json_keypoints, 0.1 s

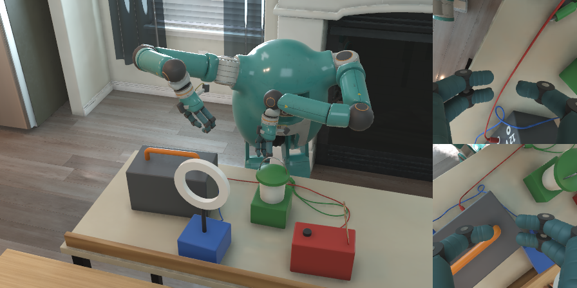R 422 -328 1123, -5 34 -94, 78 60 18, 24, tips 0 -21 130, 12 20 131, -12 20 130. L 305 -113 902, 16 -16 -97, 98 14 13, 24, tips 0 21 129, 12 -20 131, -12 -20 131. Base. Camera 1849 -340 2019, -83 3 -56, 6 100 -3
{"right": {"points": [428.2, -369.3, 1235.5, 405.3, -341.2, 1119.0, 439.5, -314.8, 1127.0], "thumb": [0.0, -21.1, 129.7], "index": [11.5, 19.8, 130.7], "middle": [-11.5, 20.1, 130.2]}, "left": {"points": [285.9, -94.0, 1019.0, 326.3, -110.2, 905.0, 282.8, -116.6, 899.1], "thumb": [0.0, 21.3, 129.4], "index": [11.5, -20.3, 130.7], "middle": [-11.5, -20.0, 130.9]}, "base": [0.0, 0.0, 0.000]}

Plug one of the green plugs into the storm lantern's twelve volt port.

{"right": {"points": [428.3, -369.4, 1235.4, 405.2, -341.4, 1118.9, 439.5, -314.8, 1126.9], "thumb": [0.0, -21.0, 129.6], "index": [11.5, 20.6, 131.5], "middle": [-11.5, 19.5, 129.9]}, "left": {"points": [295.4, -90.9, 1019.7, 333.9, -106.5, 904.9, 289.7, -108.9, 899.1], "thumb": [0.0, 21.7, 130.2], "index": [11.5, -20.2, 130.8], "middle": [-11.5, -20.5, 131.2]}, "base": [-0.1, -0.2, 0.000]}
